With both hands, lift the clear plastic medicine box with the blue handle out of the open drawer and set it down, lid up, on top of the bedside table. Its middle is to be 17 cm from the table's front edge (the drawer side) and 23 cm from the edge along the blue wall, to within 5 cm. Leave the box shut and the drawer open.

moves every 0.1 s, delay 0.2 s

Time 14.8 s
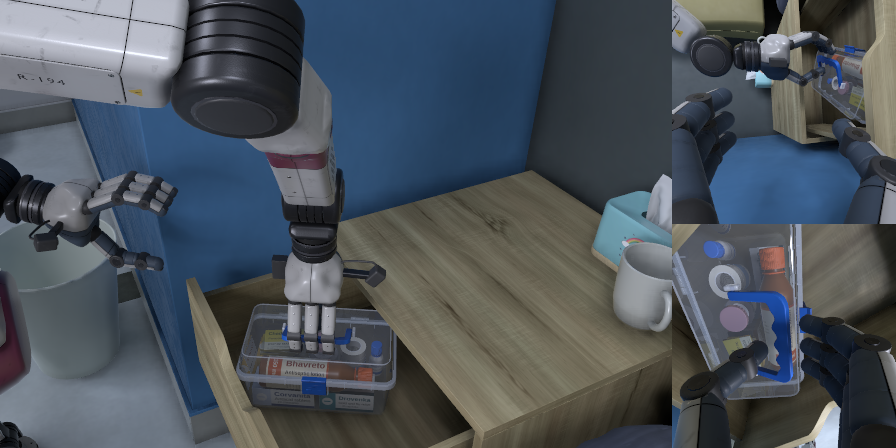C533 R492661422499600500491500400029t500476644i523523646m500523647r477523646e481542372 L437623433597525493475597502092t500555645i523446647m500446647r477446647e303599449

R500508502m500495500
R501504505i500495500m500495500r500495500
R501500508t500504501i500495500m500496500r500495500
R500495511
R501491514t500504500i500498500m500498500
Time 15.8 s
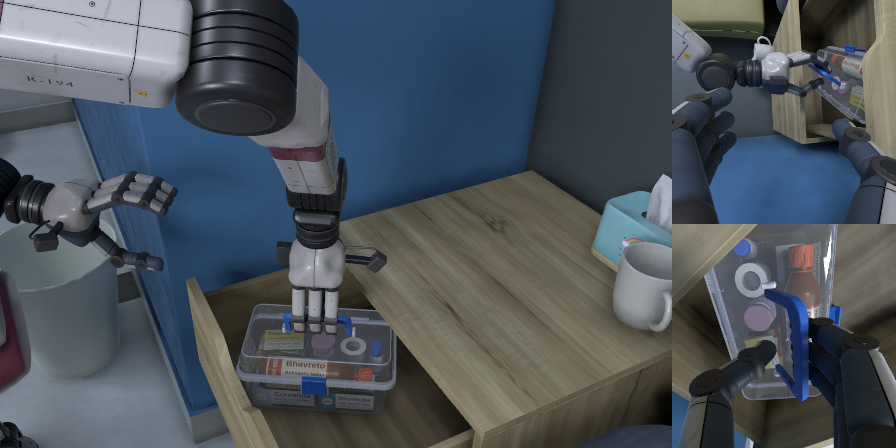C533 R493660432499600500491500400012t500484644i523514646m500514646r477514646e479544379 L437623433597525493476597502092t500555645i523446647m500446647r477446647e303599449

Rt500499502i500500501m500499501r500499501
Rt500501502i500497501m500497501r500497501
Rt500503501r500495500
Rt500505500i500495500m500494500r500494500
Rt500506500i500495500m500494500r500494500
Rt500506500i500495500m500494500r500494500
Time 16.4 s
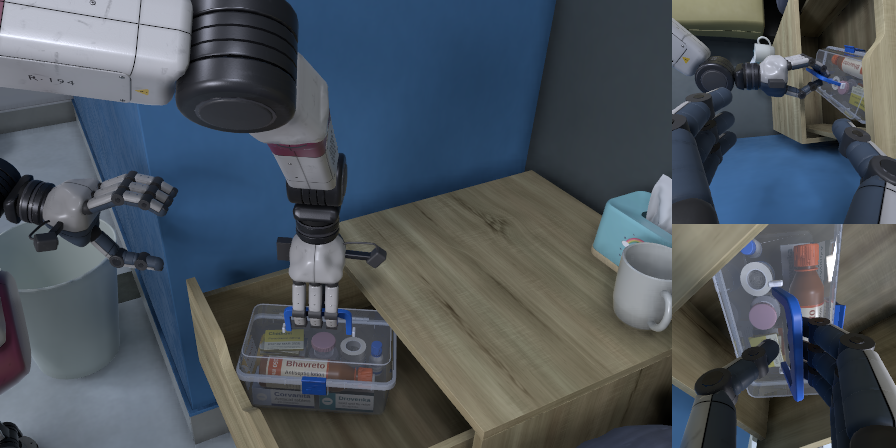C533 R493660432499600500491500400005t500488645i523511647m500510647r477510647e479544379 L437623433597525493476597502092t500555645i523446647m500446647r477446647e303599449

Rt500502499i500499499m500498499r500499499
R500499500t500509496i500495498m500494497r500495498 L503501501500499500500
R501498500500502500500t500508497m500494498 L507503502500498500500i500501500m500501500r500501500
R502498498500505500500t500504499i500498500m500496499r500497500 L512505504500497502500e512506499
R502498496500508500500t500505498i500499500m500495498 L518508506501497503500t500499500i500502500m500502500r500502500e518509500
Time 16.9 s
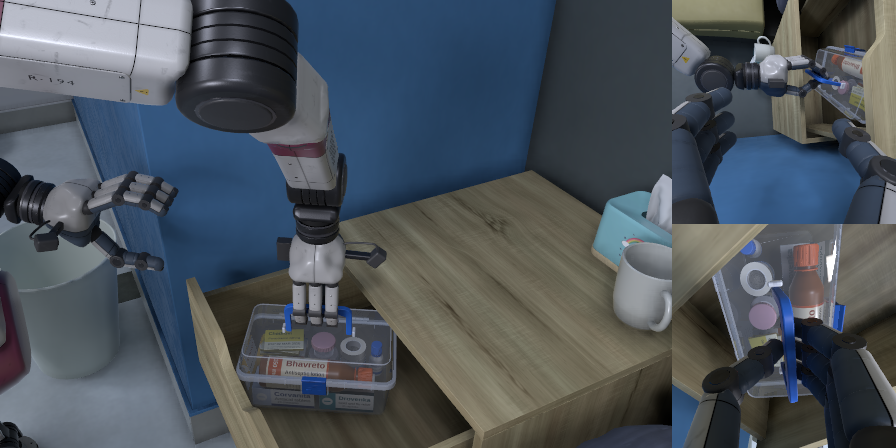C533 R493659432499600500491500400000t500493645i523505646m500507647r477505646e479543379 L438623434597524494476597502092t500555645i523446647m500446647r477446647e304599448

R503498494500512500500t500514493i500495498m500490496r500493497 L525510507501495504500t500496500i500501500m500501500r500501500e526512500
R503498492500516500500t500523486i500490495m500485493r500487493 L531513508501494505500t500499500i500501500m500501500r500501500e533513500
R504498491500518500500t500525485i500489495m500484493r500486493 L536515511502493506500t500495501i500502500m500502500r500502500e540515503
R503497491500519500500m500484492 L539517512502492506500t500500501i500501500m500501500r500501500e546515508
R503498490500520500500t500522486m500483492r500491496 L539519511502492507500t500496500i500503500m500503500r500503500e548514514
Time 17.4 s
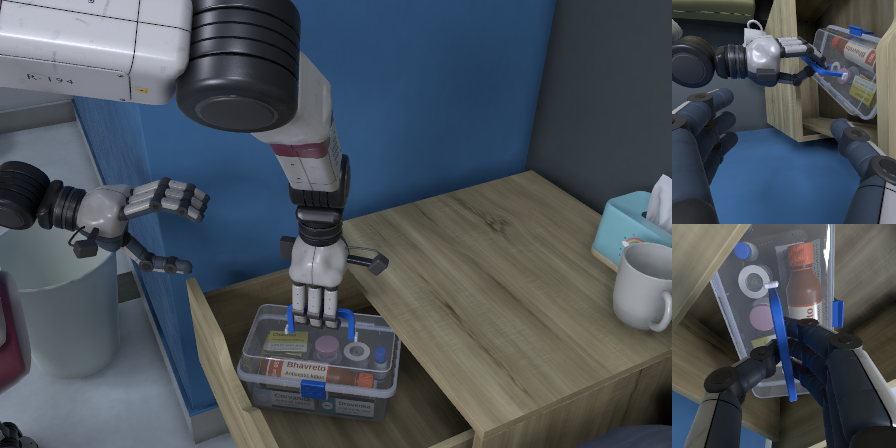C533 R494659429500600500470500405000t500495644i523501644m500507647r477502645e480542377 L451628437595531503469595501089t500553645i523447647m500447647r477447647e320606448

R503498489500520500500 L537519511502494508500t500501500i500501500m500501500r500501500e548512517
R502499488500519500500 L533521510502496508500t500496500i500502500m500502500r500502500e546509522
R502497488499519500500 L531522508501497508500t500501500e545507526
R502496489499520500500 L527523507500499509500t500496500i500503500m500503500r500503500e543504529
R501498488500520500500 L523525507500501510500t500501500i500501500m500501500r500501500e541501530
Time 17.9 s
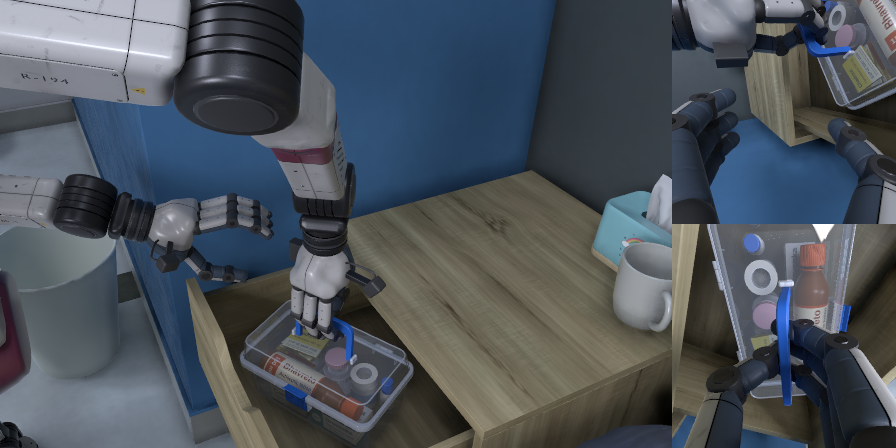C533 R496659424500600500438500421000t500497643i523498643m500508648r477498644e481541373 L471639443589542515457590500084t500551645i523449647m500449647r477449647e345611458

R500499488500519501500 L520524506500502509500e537498528
R500499489500518501500 L518522504500502508500e533496523
R500499491500515500500 L514520503500502507500e529495520
R500500492500512500500i500495498 L511515503500502506500e524495517
R499499495500508500500 L508510502500502505500e518495513
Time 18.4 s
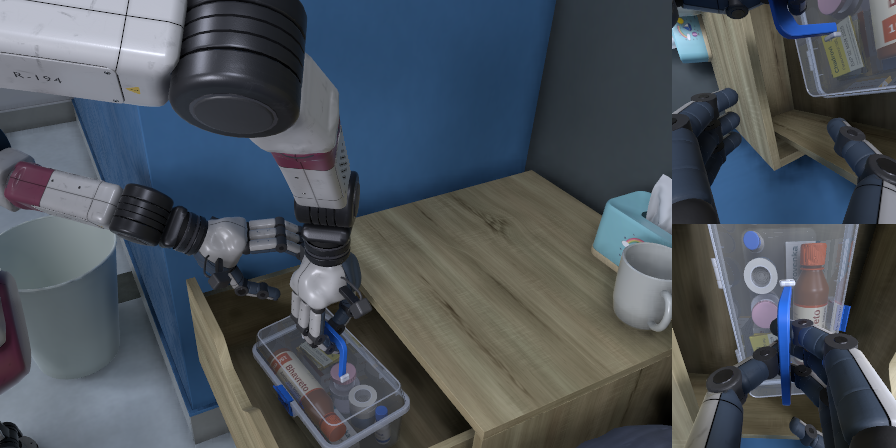C533 R497659418499600500415499448000t500497643i523498643m500508648r477498644e481539368 L482652446582555514444583501083t500551645i523451647m500451647r477451647e363610471

R499500497500505500500 L505507501e513496510
R500499498i500495497
Rm500481492 L500501500
hold
hold
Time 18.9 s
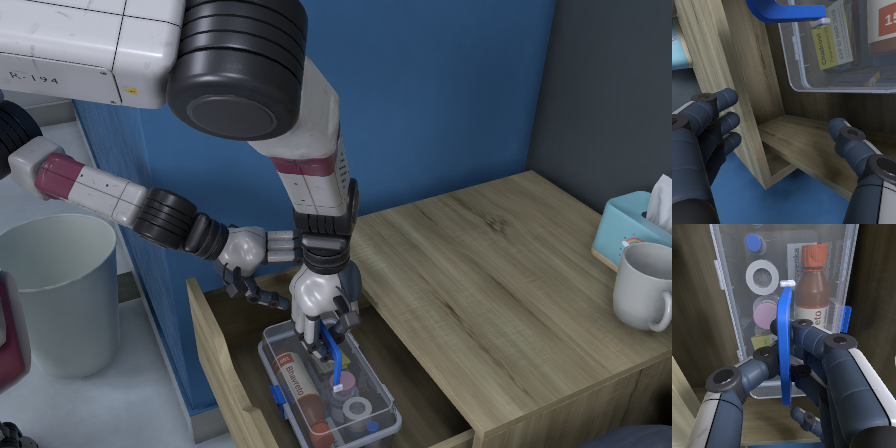C533 R496659415500600500410500457000t500497643i523498643m500508648r477497644e481539367 L485656447579560513440580502083t500551645i523451647m500451647r477451647e369609475

L500503500499500501500t500499500
L500507499t500500499
L500512498499500501500t500496500i500502500m500502500r500502500
L500517497498501502500t500497500i500503500m500503500r500503500
L500519497497501502500t500495500
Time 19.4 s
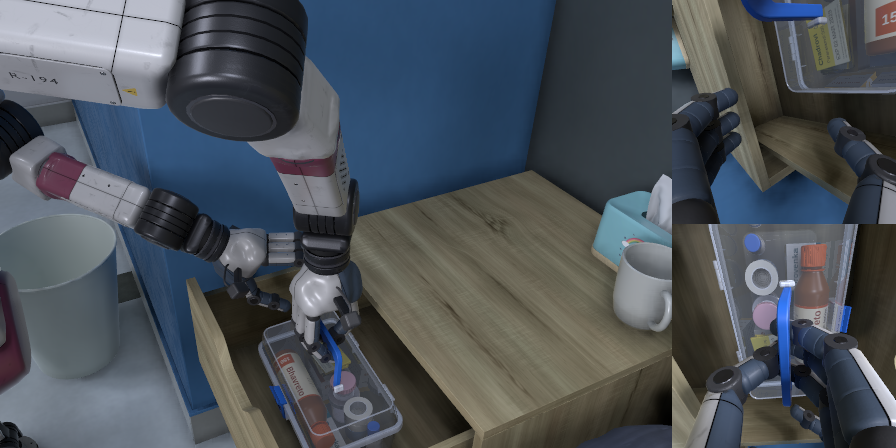C533 R497659415500600500410500457000t500497643i523498643m500509648r477497644e481539367 L486659447579561512439579502082t500551645i523451647m500451647r477451647e370608475

L499520497497500502500t500487499i500507500m500507500r500507500
L499520496497501502500t500499500i500501500m500501500r500501500
L500519495498501502500t500493500i500505500m500505500r500505500e510497501
L500515496498501502500t500502500i500501500m500502500r500502500e509497502
L499510496499502502500t500498500i500504500m500504500r500504500
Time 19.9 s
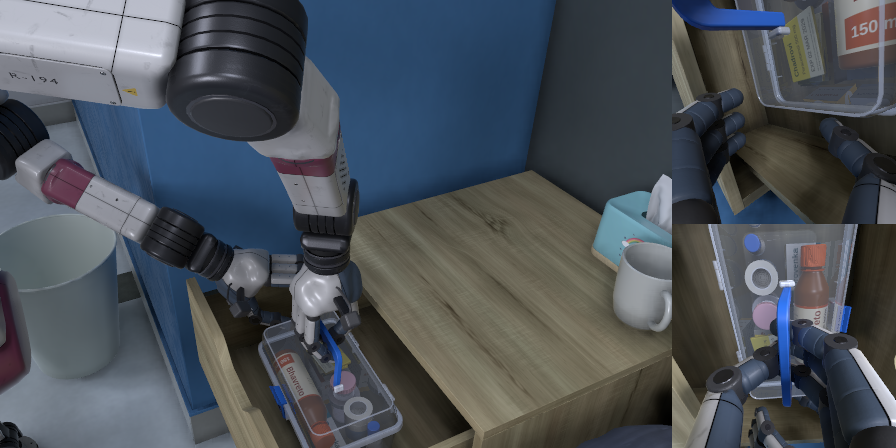C533 R496659415500600500410500457000t500497643i523498643m500509648r477497644e481539367 L485669445577564508436577499070t500543645i523456647m500456647r477456647e374607474

L499505494499503501500t500495500i500503500m500503500r500503500
L499501493499504500500t500498500i500503500m500503500r500503500
L499500495t500495500i500502500m500503500r500503500
L499500497500502500500t500501500i500502500m500502500r500501500
Lt500500499m500501500r500501500
